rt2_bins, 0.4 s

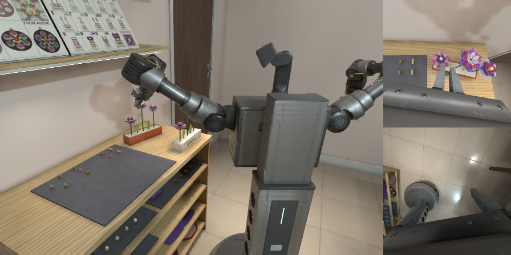R 361 -520 184, 0 0 -100, 0 -100 0, 110. L 383 660 246, 38 44 -81, 75 -66 0, 11. Base. Camera -931 370 654, 92 -1 -38, -1 -100 1

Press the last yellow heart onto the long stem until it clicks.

0 128 128 128 128 128 128 0 166 107 137 128 128 123 255 128 128 128
